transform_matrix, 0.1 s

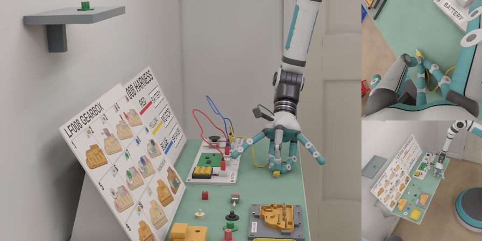R 583 32 18, 29 56 -78, -35 -70 -63, 4, tips 0 -7 145, 110 -36 132, 7 8 146, -8 8 145, -111 -36 131. Camera 1033 1455 521, -14 -96 -24, -99 15 -4
matrix: 0.891 -0.353 0.287 0.583 -0.455 -0.695 0.556 0.032 0.003 -0.626 -0.780 0.018; gripper: 0.004; thumb: 0.000 -0.007 0.145; index: 0.110 -0.036 0.132; middle: 0.007 0.008 0.146; ring: -0.008 0.008 0.145; little: -0.111 -0.036 0.131

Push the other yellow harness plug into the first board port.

matrix: 0.890 -0.353 0.287 0.582 -0.455 -0.695 0.556 0.032 0.003 -0.626 -0.780 0.018; gripper: 0.000; thumb: 0.000 -0.005 0.144; index: 0.104 -0.034 0.137; middle: 0.004 0.005 0.144; ring: -0.006 0.008 0.144; little: -0.105 -0.034 0.136
